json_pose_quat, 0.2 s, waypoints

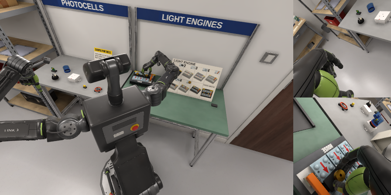R 523 -461 83, 0 -1 -100, 39 92 -1, 23, tips 16 28 125, 24 66 126, 7 66 125, -10 41 66, -21 39 59. L 381 331 333, -1 0 -100, -95 -32 1, 36, tips 15 -12 124, 15 -82 125, 6 -43 74, -10 -40 66, -22 -39 59. Base. Camera -421 117 870, 60 -38 -70, -49 -87 5
{"right": {"position": [0.523, -0.461, 0.083], "rotation": [0.000, 0.201, 0.980, -0.004], "gripper": 0.023, "thumb": [0.016, 0.028, 0.125], "index": [0.024, 0.066, 0.126], "middle": [0.007, 0.066, 0.125], "ring": [-0.010, 0.041, 0.066], "little": [-0.021, 0.039, 0.059]}, "left": {"position": [0.381, 0.331, 0.333], "rotation": [0.003, 0.812, -0.584, -0.002], "gripper": 0.036, "thumb": [0.015, -0.012, 0.124], "index": [0.015, -0.082, 0.125], "middle": [0.006, -0.043, 0.074], "ring": [-0.010, -0.040, 0.066], "little": [-0.022, -0.039, 0.059]}, "base": [0.000, 0.000, 0.000]}

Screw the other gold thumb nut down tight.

{"right": {"position": [0.521, -0.463, 0.083], "rotation": [-0.001, 0.369, 0.929, -0.006], "gripper": 0.005, "thumb": [0.016, 0.040, 0.121], "index": [0.023, 0.060, 0.124], "middle": [0.006, 0.060, 0.123], "ring": [-0.010, 0.041, 0.063], "little": [-0.021, 0.039, 0.057]}, "left": {"position": [0.379, 0.331, 0.334], "index": [0.015, -0.081, 0.125], "middle": [0.006, -0.044, 0.074], "little": [-0.021, -0.039, 0.060]}}
